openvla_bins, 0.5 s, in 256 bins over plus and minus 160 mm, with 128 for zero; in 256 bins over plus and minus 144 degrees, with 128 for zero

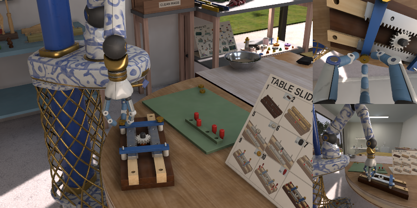R -115 54 1262, 4 91 42, -16 42 -89, 34, tips 0 -25 146, 21 12 147, -22 12 147. Base. Camera 1426, -4 -90 -42

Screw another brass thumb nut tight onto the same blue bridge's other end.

128 127 128 126 79 105 61 128 128 128 128 128 128 128 128 128 128 128 128
